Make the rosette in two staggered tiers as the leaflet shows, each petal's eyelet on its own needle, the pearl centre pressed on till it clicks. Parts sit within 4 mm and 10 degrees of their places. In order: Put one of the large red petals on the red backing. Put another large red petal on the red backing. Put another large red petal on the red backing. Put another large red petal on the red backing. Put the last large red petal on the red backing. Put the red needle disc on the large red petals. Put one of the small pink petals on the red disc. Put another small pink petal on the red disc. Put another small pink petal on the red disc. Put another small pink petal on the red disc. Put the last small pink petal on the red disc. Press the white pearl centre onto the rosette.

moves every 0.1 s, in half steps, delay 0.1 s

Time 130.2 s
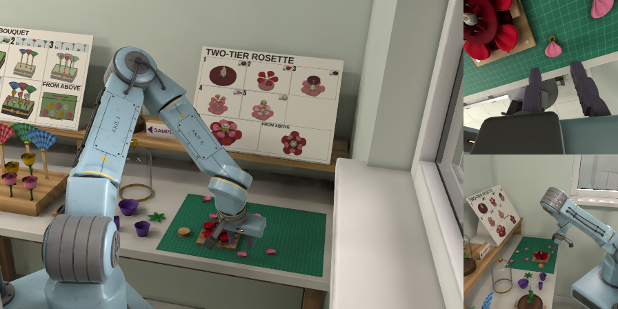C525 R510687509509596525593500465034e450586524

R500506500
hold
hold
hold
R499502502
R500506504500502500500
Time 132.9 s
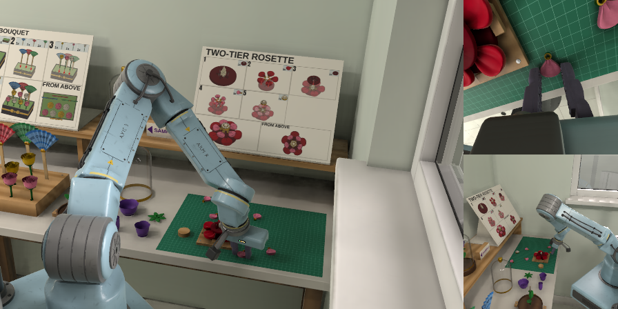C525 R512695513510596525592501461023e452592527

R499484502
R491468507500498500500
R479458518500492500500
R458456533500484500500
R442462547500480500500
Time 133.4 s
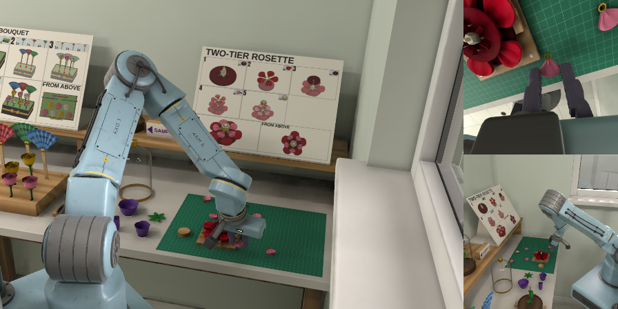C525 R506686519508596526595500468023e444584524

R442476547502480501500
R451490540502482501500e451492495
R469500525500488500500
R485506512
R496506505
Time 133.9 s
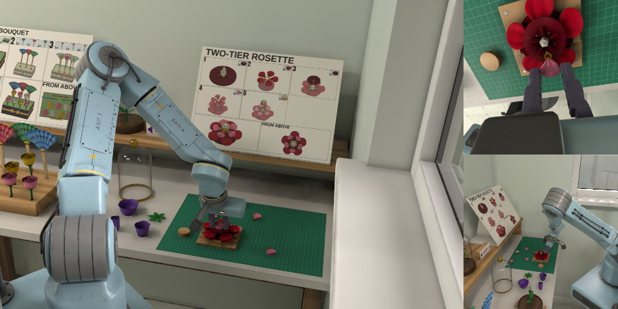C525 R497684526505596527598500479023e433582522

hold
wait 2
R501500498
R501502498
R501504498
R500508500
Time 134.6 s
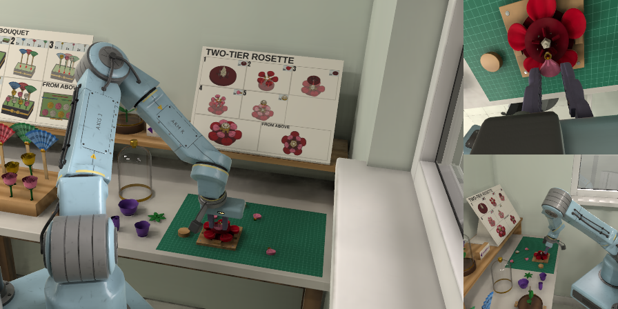C525 R497685526505596527598501479023e433582522

R500510500
R500512500
R500512500
R500508500
hold
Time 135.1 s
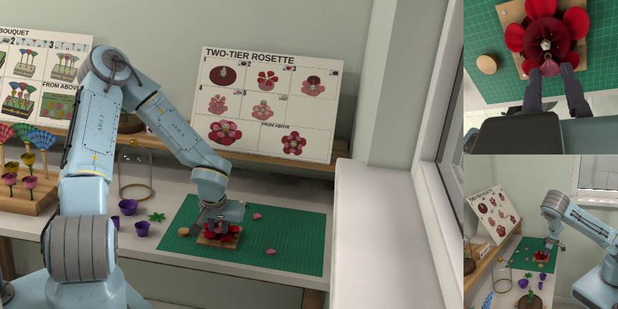C525 R497687526505596527598501479023e434584524

hold
hold
R500500500500498500510
R500500500500498500507
hold
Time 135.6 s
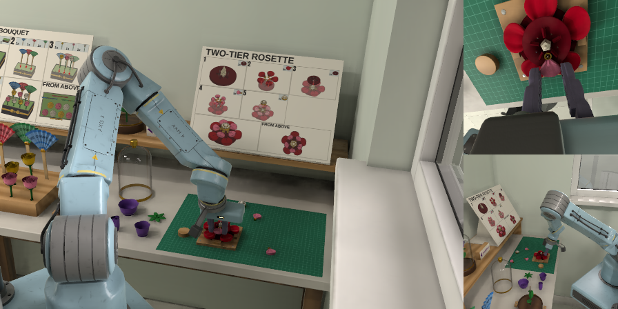C525 R497688526505596527598501480030e434584524

hold
hold
R497500501
R497496501
R498492499
R500486500
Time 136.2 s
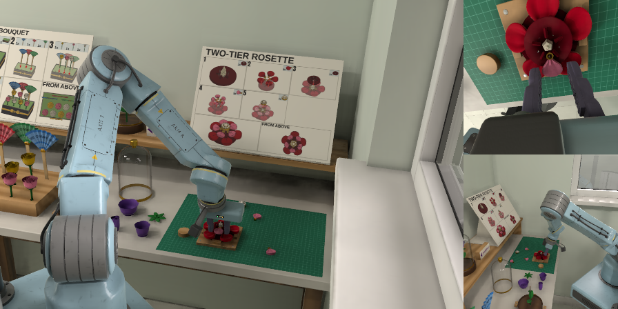C525 R496687526505596528598501479030e433584523

R497474508500502500500
R494462521502504501503
R488462545503508499500
R481472570503512499500
R472486594505516498500
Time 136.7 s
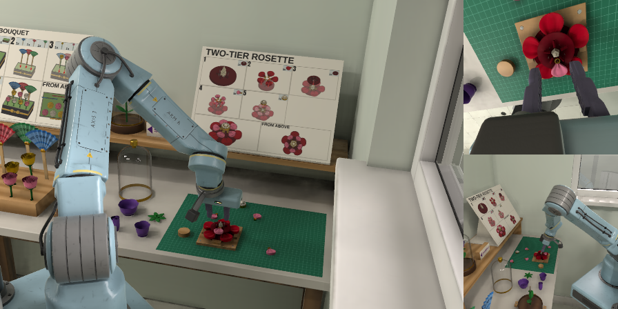C525 R494679535507596529596500474033e427578519

R468496610505518498500
R466508620505520498500
R470516621507520498500
R474526612507516498500
R482532596507514498500
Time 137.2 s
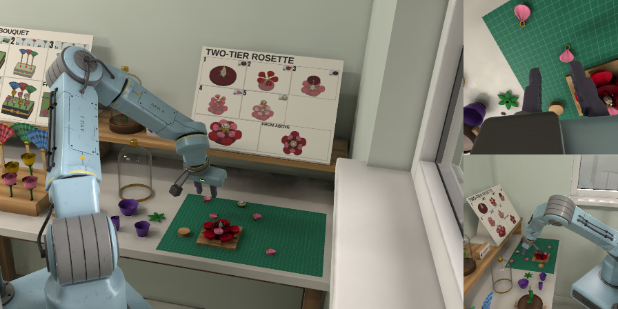C525 R486682566515594531590500457033e416588523

R490534569504510500500
R497530544503506499500
R503520520
R504512508
R504506501
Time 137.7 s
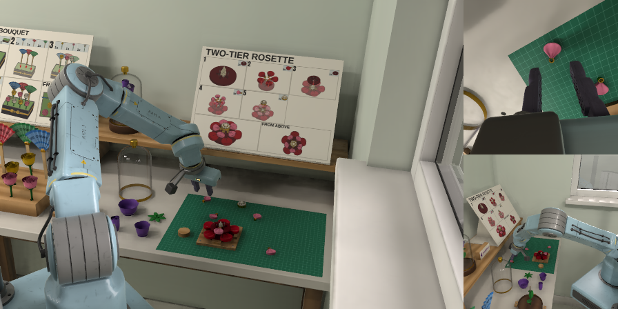C525 R485689577517593533588500453033e416596528

hold
R500500500
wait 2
R501502503
R503504503
R504510506500502500500
R507514509
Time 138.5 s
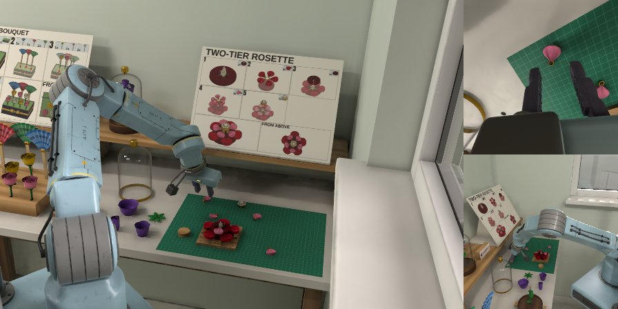C525 R486689578518593533588500452033e416598528

R507518511500502500500
R507520509
R505520508
R506518507
R502514505
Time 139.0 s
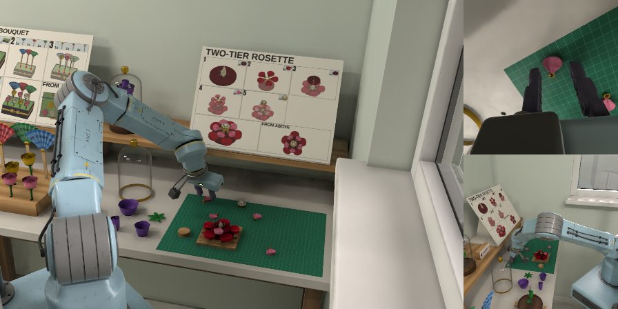C525 R488695581518593533587500451033e419602531

R501508503
R502502501
R504500500
R503500499500500500486
hold
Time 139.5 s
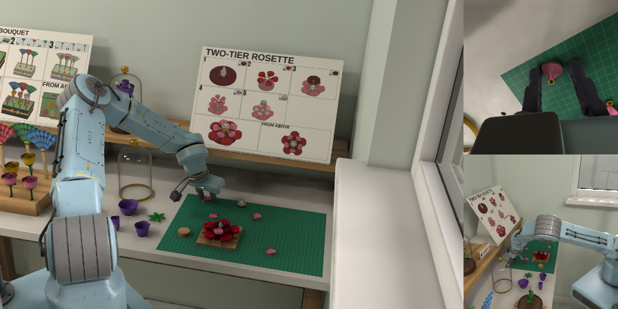C525 R488696581518593533587500451033e419603531

hold
hold
R500500500500500500492
hold
hold
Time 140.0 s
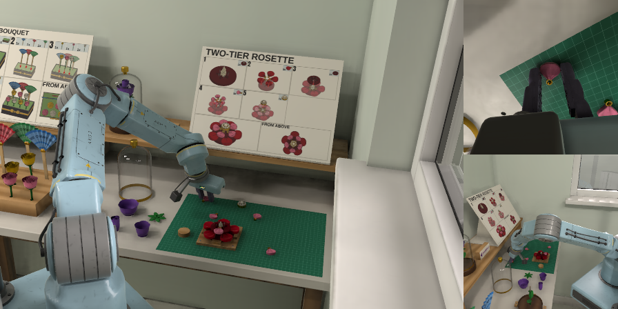C525 R488696581518593533587500451023e419603531

hold
R500492500
R501486496
R506476485500502500500
R513470471500502500504
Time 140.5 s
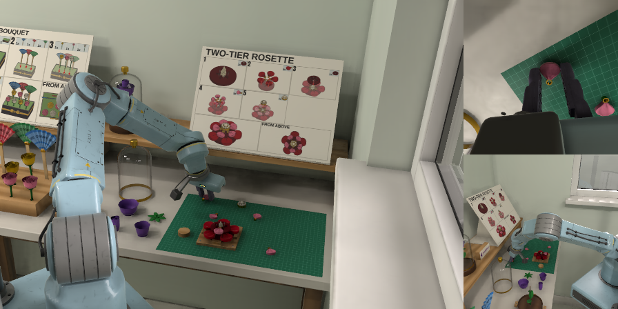C525 R489693580518593533587500451023e419601530

R523472444500504500500
R531478422500506500500
R538480403500508500500
R541480394500508500500
R541480396498508499500
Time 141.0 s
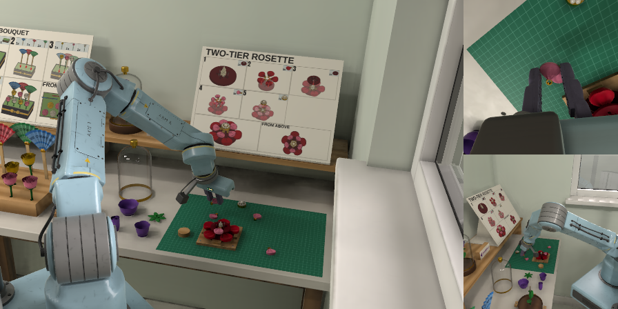C525 R497686558520593532584500446023e423590526

R539482401498508499500
R532490420499506502500
R524498441500504500500
R512506468
R505508487
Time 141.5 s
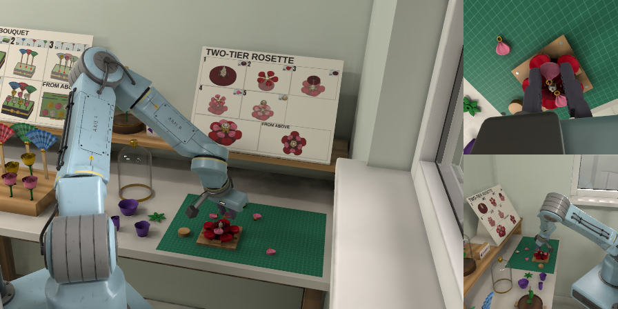C525 R504684539522593531582500442023e429586524

R503508497
hold
R500500500500502500500
hold
hold
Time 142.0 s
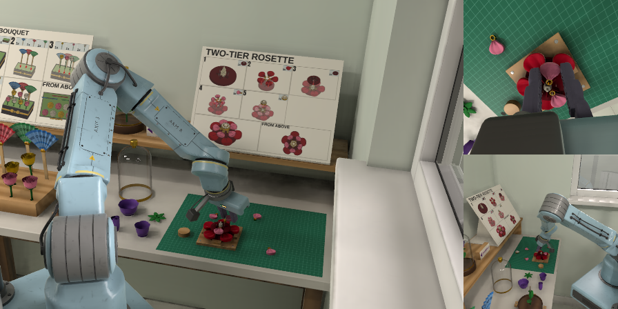C525 R505685538522593530581500441023e429586525

R497500501
R496500500499498502500
R497504501
R499508502
R499510502
R500512500
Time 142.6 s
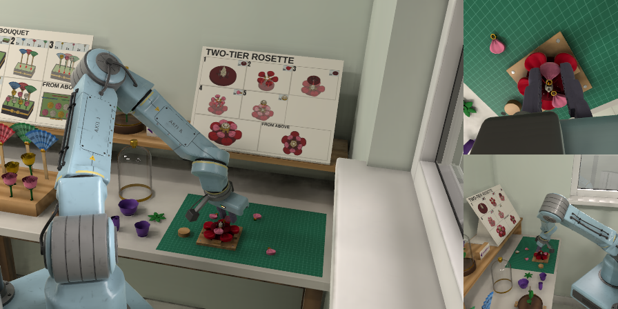C525 R504686539521593530582500442023e430587525

R501510498
R500506500
R500502500
hold
hold
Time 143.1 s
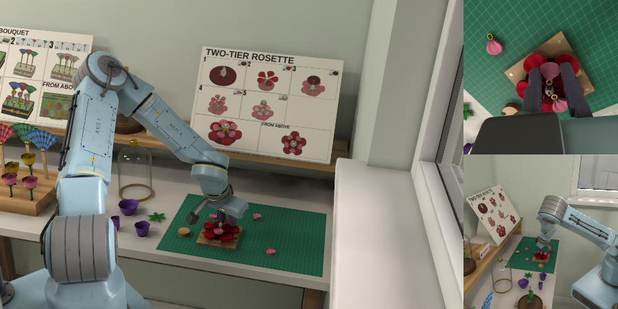C525 R504688538521593530582500442023e430588526

R500500500500500500510
R500500500500500500507
hold
hold
hold
R497498501
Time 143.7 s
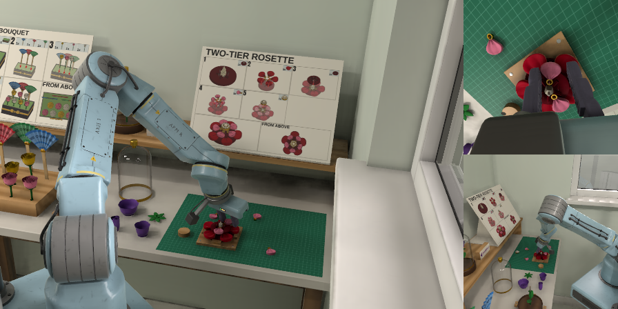C525 R504688538521593530582500442030e430588526

R497494501
R500490500e492498497
R505486504500498500500
R513482511498492499500
R526484522496486500504
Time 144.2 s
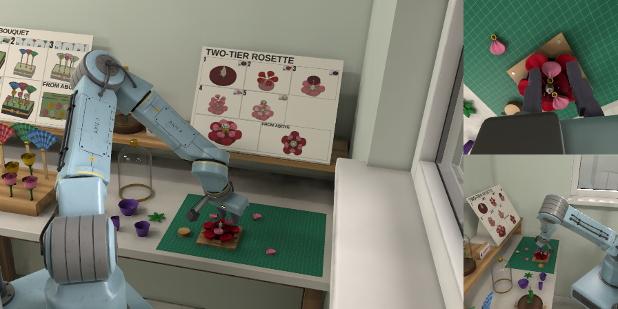C525 R506684540520593530584500445030e430587525

R540494536493478502500
R554506545490470503500
R562512553492466504500
R557514549492470504500
R544516537495476502500
